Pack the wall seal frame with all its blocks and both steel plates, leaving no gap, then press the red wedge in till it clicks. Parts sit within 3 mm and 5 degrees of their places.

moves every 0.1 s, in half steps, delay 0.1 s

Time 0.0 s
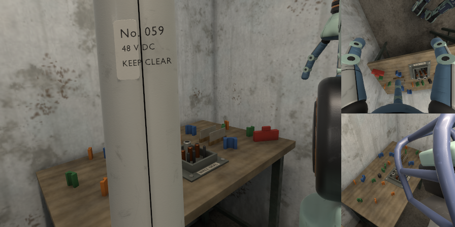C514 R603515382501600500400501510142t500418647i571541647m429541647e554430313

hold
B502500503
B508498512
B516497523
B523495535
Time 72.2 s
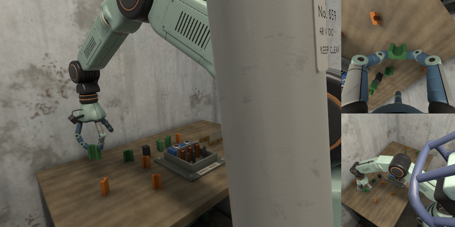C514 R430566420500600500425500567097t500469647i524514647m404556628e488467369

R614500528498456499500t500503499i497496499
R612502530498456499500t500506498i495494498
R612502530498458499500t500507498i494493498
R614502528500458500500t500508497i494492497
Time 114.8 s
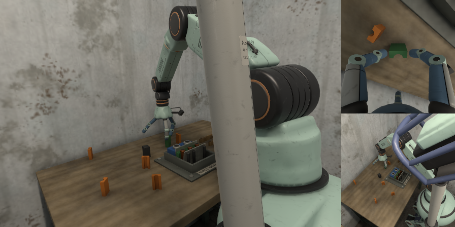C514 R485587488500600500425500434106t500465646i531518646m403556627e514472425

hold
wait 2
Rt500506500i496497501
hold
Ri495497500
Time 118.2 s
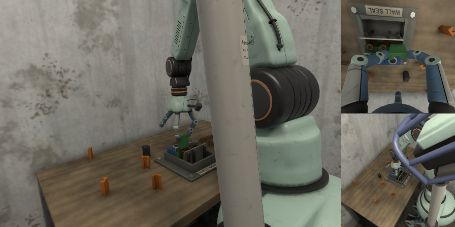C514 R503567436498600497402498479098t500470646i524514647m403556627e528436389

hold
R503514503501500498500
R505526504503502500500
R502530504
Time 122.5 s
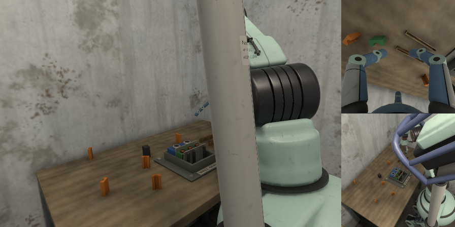C514 R556575513500600499422499438106t500465647i531518646m403556627e549473434

R533522550
R522518530
R509510514
hold
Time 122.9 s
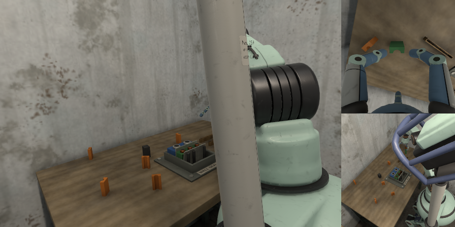C514 R563579523500600499423499436106t500465647i531518646m403556627e554488441

hold
hold
R496508502
R495516503501498498500
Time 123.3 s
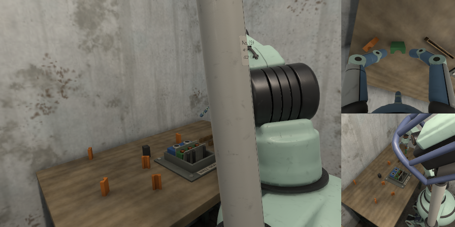C514 R563579523500600500423500436106t500465647i531518646m403556627e554489441

R496526502
R496532502
R497530500
R500522500
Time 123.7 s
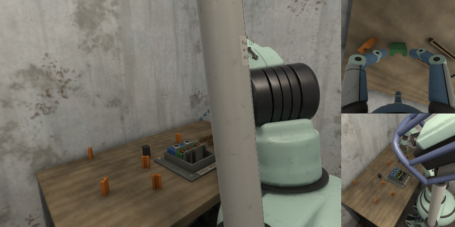C514 R562585523500600500424500435106t500465647i531518646m403556627e554492442

R500510500
hold
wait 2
Rt500506499i496498501
hold
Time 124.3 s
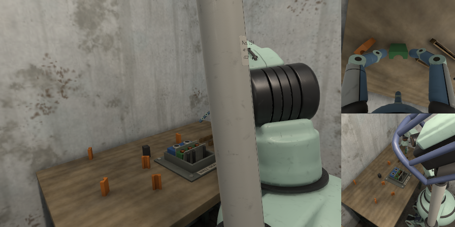C514 R562587523500600500424500435106t500465647i531518646m403556627e554493443

Ri496498500
Rt500502500i495497500
Rt500502500i494497500
Rt500504499
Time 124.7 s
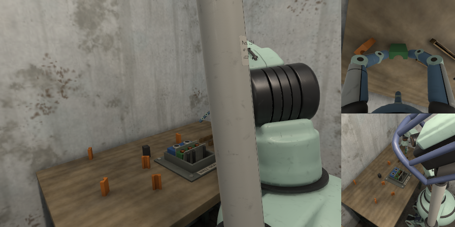C514 R562587523500600500424500435100t500470646i527516647m403556627e554493443

Rt500506498i494496499
Rt500507498i494493498
Rt500508498i494492497
Ri495490497
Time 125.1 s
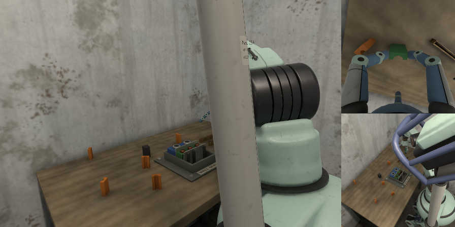C514 R562587523500600500424500435097t500471646i524516648m403556627e554493443

hold
hold
R500484500
R500464500
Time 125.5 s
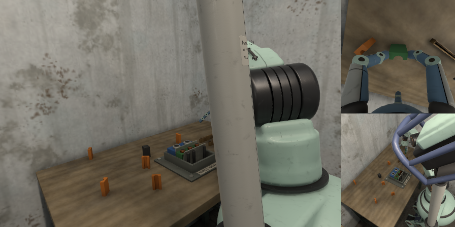C514 R562587523500600500424500435097t500471646i525515648m403556627e554493443

R498436499
R497416495
R486418477500504500500
R471438454500508500500
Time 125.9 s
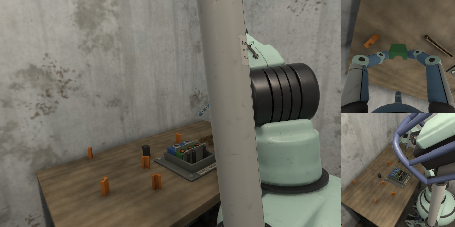C514 R561575523500600500424501435097t500471646i525515648m403556627e553486440

R453466427499514502500
R439486406499518502500
R431498394497518500500
R432500390497518500500
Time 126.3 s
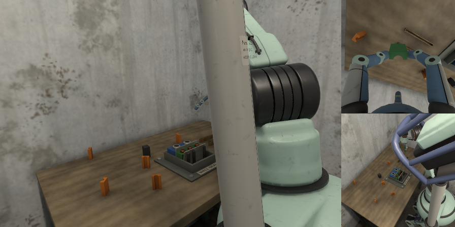C514 R554566511500600501419500442097t500471646i525515648m403556627e547466429

R432502390497520500500
R432502392497520500500
R431502391496520502500
R431502391496520502500
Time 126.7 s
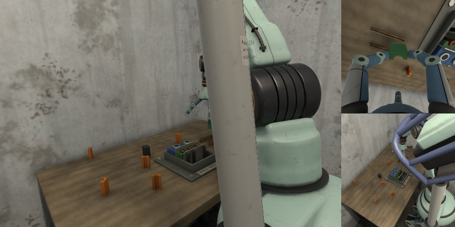C514 R537566484500600500410500456097t500471646i525515648m403556627e539451415

R431502391497520500500
R431502394497518500500
R434502397499518502500
R441502406499516502500
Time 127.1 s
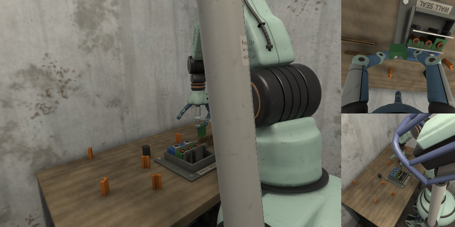C514 R522567460499600500405499470097t500471646i525515648m403556627e533441401

R456502429496512502500
R470500455496508502500
R486500480
R495500496500502500500
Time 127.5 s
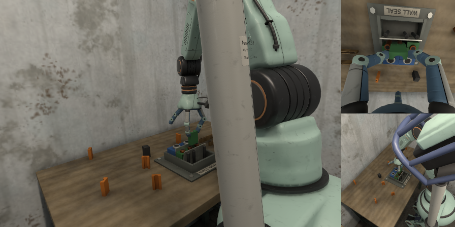C514 R512567443498600499402498479097t500471646i525515648m403556627e531437392

hold
R500500500499500502500
hold
hold
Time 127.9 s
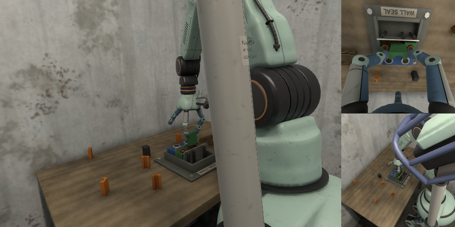C514 R512567443498600499402498480097t500471646i525515648m403556627e531437392

R499512502500504500500
R499526502501506498500
R500530503
R500528500
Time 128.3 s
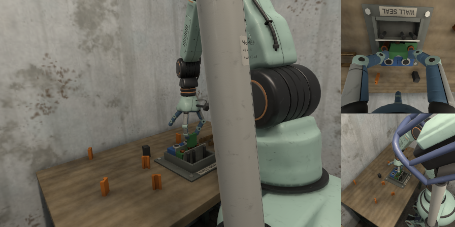C514 R511569443498600499402498482097t500471646i525515648m403556627e530438394

R500526500
R500524500
R499524502
R497522500
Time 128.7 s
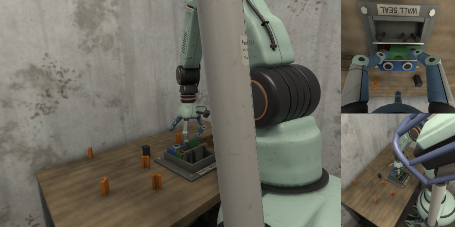C514 R511576443498600499402498482097t500471646i525515648m403556627e528441398

R499520502
R500516500
R500510500
hold
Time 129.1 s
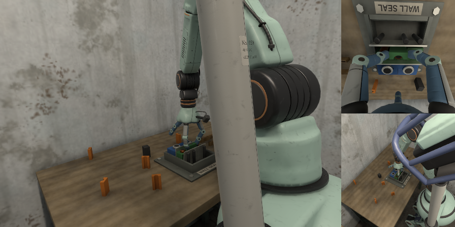C514 R511580443498600499402498483097t500471646i525515648m403556627e527443401

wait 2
Rt500494500i505503500
Rt500492500
Ri504502499
Ri504503499
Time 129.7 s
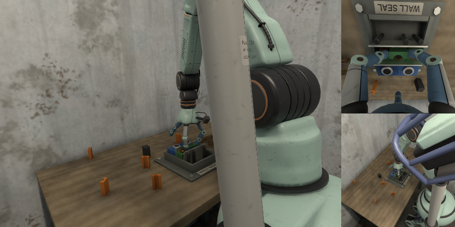C514 R511581443498600499402498482102t500467646i528517648m403556627e527443402

Rt500500501i502501499
Rt500501500
Rt500501500
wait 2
R503488503
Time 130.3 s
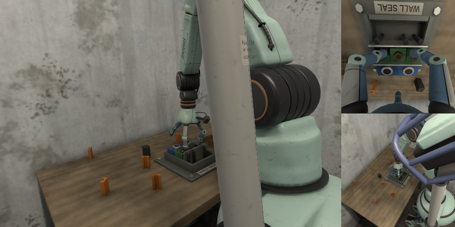C514 R511581443498600499402498482106t500465646i531518647m403556627e527443402

R511476509500502500500
R531468525500504500500
R555470540500506500500
R578482560500508500500
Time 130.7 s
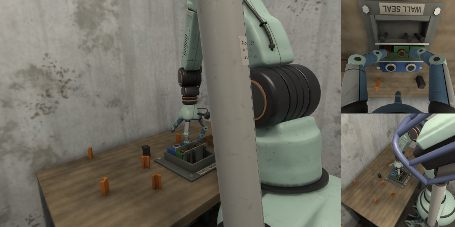C514 R514576446498600499401498484106t500465646i531518647m403556627e529442400

R594494572500508500500
R601500578501508498500
R603502577501510498500
R601502576501510498500
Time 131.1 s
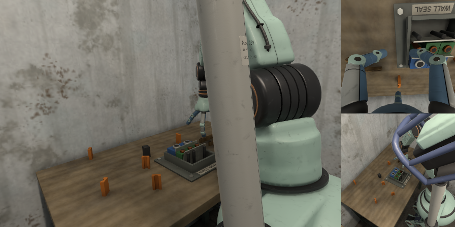C514 R534574461498600499401498490106t500465646i531518647m403556627e538444406

R603500577501510498500
R601500578500510497500
R600500577501508496500
R603502577503508497500
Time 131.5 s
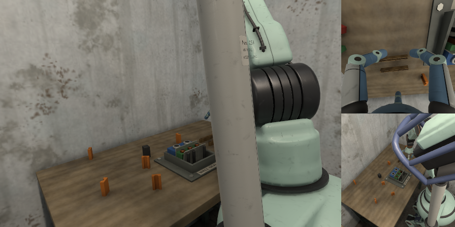C514 R556574478498600499400498497106t500465646i531518647m403556627e548451416

R601502576501510498500
R598502576501510498500
R595506573501508498500
R585514564501506498500
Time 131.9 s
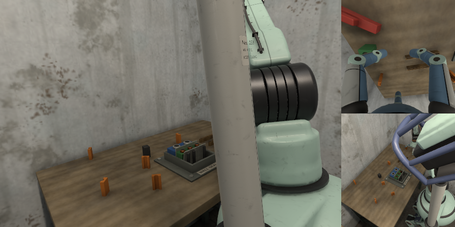C514 R578574495499600499400499504106t500465646i531518647m403556627e559463426

R572522555
R549522538503502500500
R528518522
R512510511
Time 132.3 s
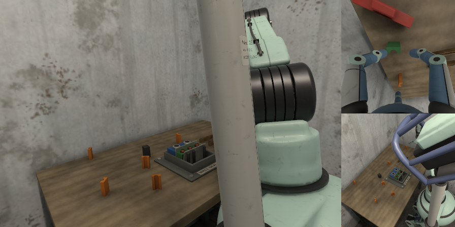C514 R594578507499600499400499507106t500465646i531518647m403556627e569477434

R503504503501500498500
hold
hold
R497508503t500501500
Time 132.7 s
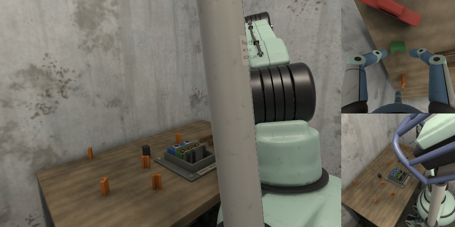C514 R595579508500600500400500508106t500465646i531518647m403556627e570479434

R496518505
R496528505
R499532504
R499530502
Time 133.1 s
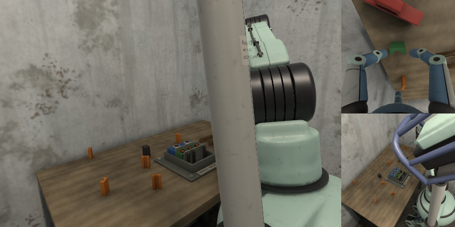C514 R595583509500600500400500508106t500466646i531518647m403556627e570481436

R500522500
R500510500
R500504500
hold
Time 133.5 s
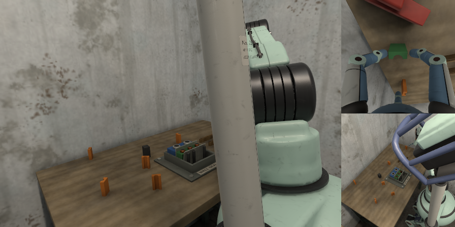C514 R595588509500600500400500508106t500466646i531518647m403556627e570484437

hold
Rt500505500i495497500
hold
hold
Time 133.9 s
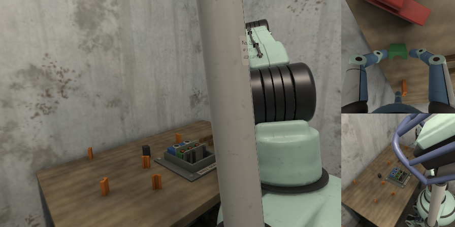C514 R595588509500600500400500508103t500468646i529517647m403556627e570484437

Ri495497500
Rt500502499
Rt500504498i496497500
Rt500505498i496496500
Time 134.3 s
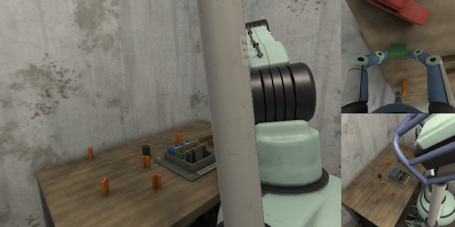C514 R595588509500600500400500508099t500470646i526516647m403556627e570484437

Rt500506498i496494500
Rt500506498i496493499
Ri494491497
hold
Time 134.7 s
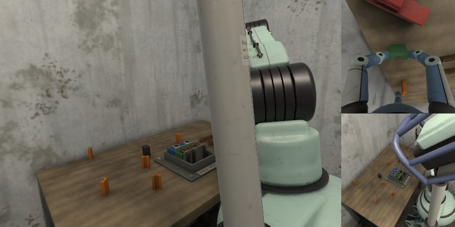C514 R595588509500600500400500508098t500472645i526516648m403556627e570484437

hold
R500486500
R500466500
R500440500
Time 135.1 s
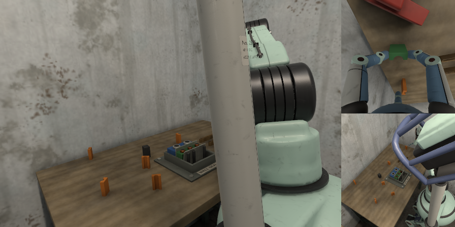C514 R595586509500600500400500508097t500471646i525515648m403556627e570483436

R498420499
R487420491498498499500
R472434478
R446460458499496502500
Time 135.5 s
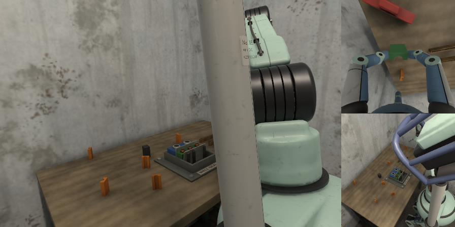C514 R593570508500600500400500507097t500471646i525515648m403556627e568475433

R424482441499494502500
R412494433499492502500
R410500429499492502500
R409502428499492502500
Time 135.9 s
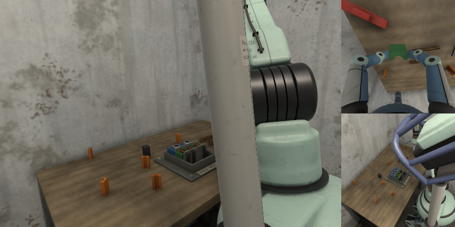C514 R576566495500600500400500502097t500471646i525515648m403556627e559460424

R409502428496492502500
R409502428496492502500
R409502428497492503500
R409500428497492503500
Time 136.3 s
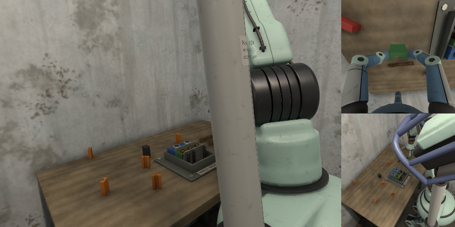C514 R556567479499600499400499496097t500471646i525515648m403556627e549450414

R410500429497492503500
R409502431499492502500
R408502429499492502500
R412502431497492503500
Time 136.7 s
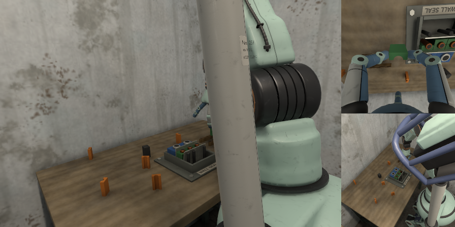C514 R536567463498600498401498490097t500471646i525515648m403556627e540443404

R419502437497492503500
R442502454
R463500473499496502500
R482500487
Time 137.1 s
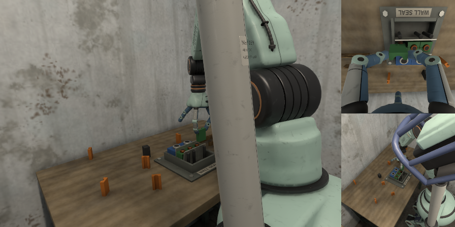C514 R521567450497600497401497485097t500471646i525515648m403556627e534439397

R494500495499500502500
hold
hold
R502512501499500502500
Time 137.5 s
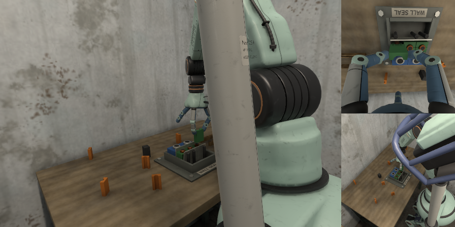C514 R519567449497600497401496485097t500471646i525515648m403556627e533439396

R502526501
R500530503
R499528502
R498526499
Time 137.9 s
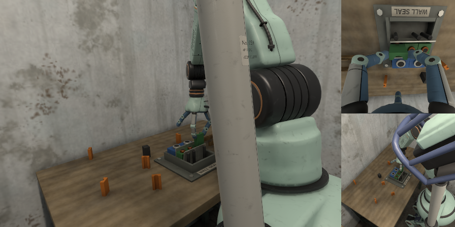C514 R520572450496600496401496484097t500471646i525515648m403556627e533441399

R498526499
R497524500
R499524502
R499524502502500501500
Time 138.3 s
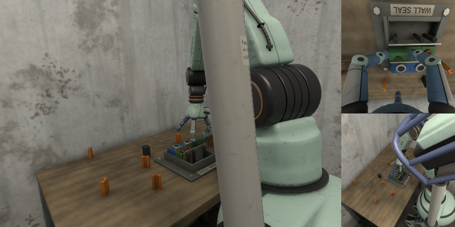C514 R519578449496600496401496485097t500471646i525515648m403556627e531443403

R500524500
R500514500
hold
hold
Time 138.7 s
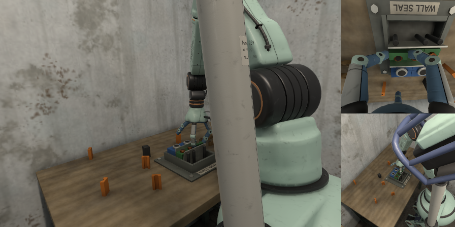C514 R519582450496600497401495485097t500471646i525515648m403556627e531446406

hold
Rt500497500i505503500
Rt500495500
Rt500494500i504502499
Rt500497500i504503499
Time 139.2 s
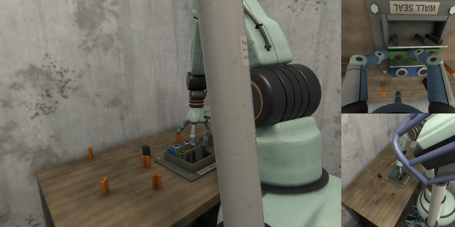C514 R519582450496600497401495484102t500468646i528517648m403556627e531446406

Rt500501500i504503500
Rt500502500i502501500
Rt500501500i500500501
Ri498499500
Ri499499500
Ri498499499
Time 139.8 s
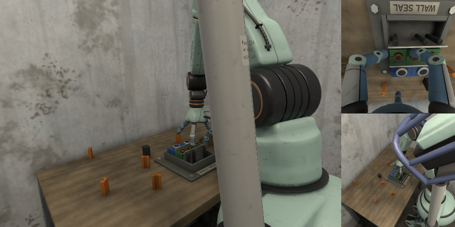C514 R519582450496600497401495484104t500467646i530518647m403556627e531446406

Ri499500500
hold
R500498500t500498501i501500500
R497488500500502500500
R490474502500506500500
R469464505499518502500
R441464509497532503500t500499500
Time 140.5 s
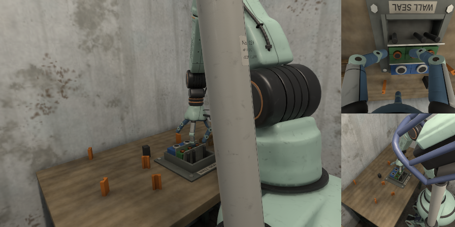C514 R518579450495600497401495486105t500465646i531518647m403556627e531444404

R410478514496550505500
R388492519495564506500
R379500519492568506500
R377502519491570508500
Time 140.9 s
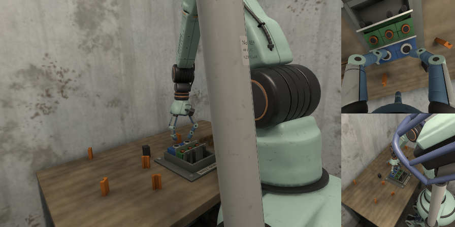C514 R500574452491600497403492522106t500465646i531518647m403556627e525445403

R375502521491570508500
R374500520489570509500
R377500519489570509500
R375502521488570508500
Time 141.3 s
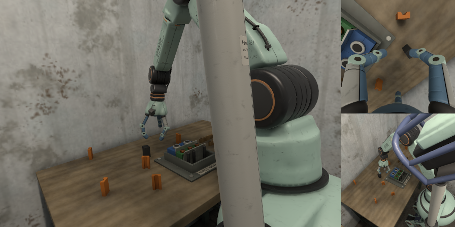C514 R472574456485599495427492568106t500465646i531518647m403556627e515451406

R375502521485570508500
R377502519485570508500
R377502519484568510500
R375502521482568508500
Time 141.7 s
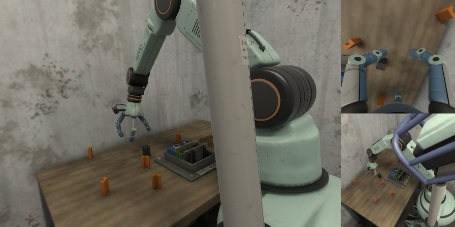C514 R448574460478598495466497594106t500465646i531518647m403556627e504461410

R378506521481564507500
R384510520483558507500
R398520517489544506500
R416528514493528505500
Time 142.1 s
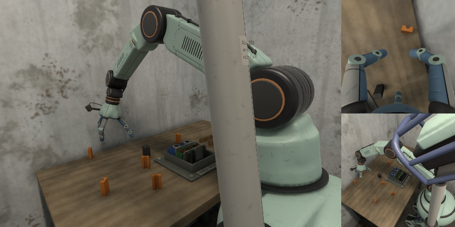C514 R421574463471596494515511598106t500465646i531518647m403556627e492476413

R441528509
R466522508499504502500
R485512505
Ri503502499
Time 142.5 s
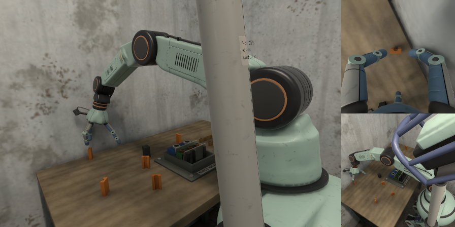C514 R405579465469595494532516594105t500465646i530517647m403556627e485490414

Ri507503499
Ri510505499
Ri506502500
R494510500i508503501
